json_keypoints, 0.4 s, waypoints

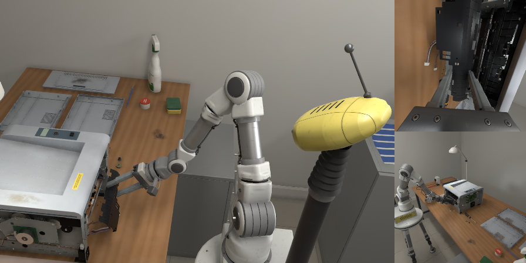R 454 -191 136, 83 5 -56, 56 3 83, 39. Camera 206 837 1180, 0 -80 -60, -99 -6 8
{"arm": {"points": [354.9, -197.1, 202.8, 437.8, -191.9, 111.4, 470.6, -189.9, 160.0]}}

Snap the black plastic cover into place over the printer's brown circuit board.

{"arm": {"points": [362.3, -190.2, 190.6, 460.7, -187.3, 117.7, 481.3, -187.2, 161.9]}}
